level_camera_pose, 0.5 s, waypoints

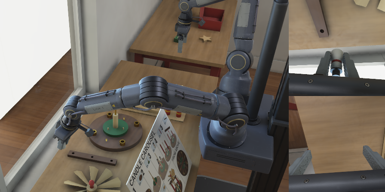R 234 860 1700, 0 100 0, -29 0 -96, 110. L -285 1016 1095, -30 94 15, -44 0 -90, 26. Base. Camera 1873, 2 57 82, 100 -4 0
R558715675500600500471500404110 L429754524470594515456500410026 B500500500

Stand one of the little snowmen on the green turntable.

L434743532467595503492500400001
